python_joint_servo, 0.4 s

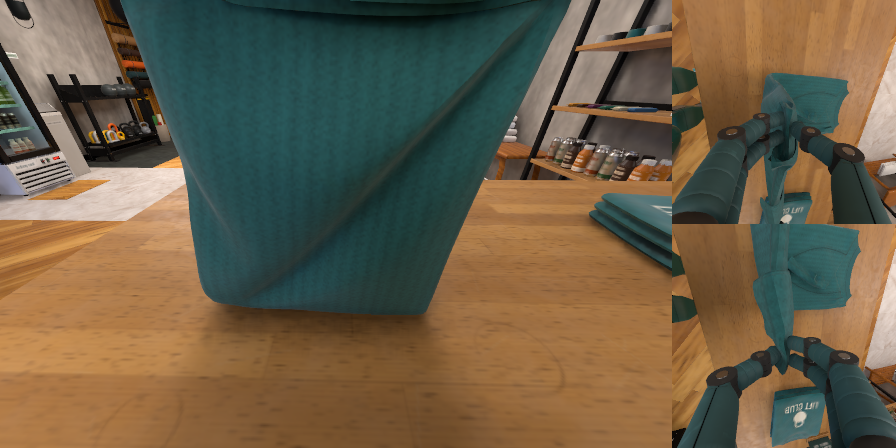R joints 103 59 -57 123 101 -100 88, 372 -113 312, 24 0 -97, 97 0 24, 4, tips 0 -10 144, 12 10 146, -12 11 147. L joints 116 61 -72 120 -75 91 86, 377 100 315, 24 1 -97, 97 0 24, 3, tips 0 15 146, 12 -6 147, -12 -5 147. Torso joints 482. Base. Head 0 30. Camera 199 0 242, 87 0 -50, 0 -100 0
right.servo_j([1.799, 1.037, -0.989, 2.142, 1.761, -1.753, 1.531])
right.gripper.move(0.004)
right.move_thumb(0.000, -0.010, 0.144)
right.move_index(0.012, 0.010, 0.146)
right.move_middle(-0.012, 0.011, 0.147)
left.servo_j([2.025, 1.063, -1.264, 2.100, -1.303, 1.580, 1.496])
left.gripper.move(0.003)
left.move_thumb(0.000, 0.015, 0.146)
left.move_index(0.012, -0.006, 0.147)
left.move_middle(-0.012, -0.005, 0.147)
torso.move(0.482)
base.move(0.000, 0.000, 0.000)
head.move(0.001, 0.525)

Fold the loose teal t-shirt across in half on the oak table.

right.servo_j([1.793, 1.028, -0.997, 2.116, 1.743, -1.751, 1.509])
right.gripper.move(0.000)
right.move_thumb(0.000, 0.009, 0.134)
right.move_index(0.012, -0.006, 0.138)
right.move_middle(-0.012, -0.008, 0.138)
left.servo_j([2.014, 1.062, -1.270, 2.079, -1.317, 1.578, 1.473])
left.gripper.move(0.000)
left.move_thumb(0.000, -0.009, 0.133)
left.move_index(0.012, 0.014, 0.137)
left.move_middle(-0.012, 0.012, 0.138)
head.move(0.004, 0.525)
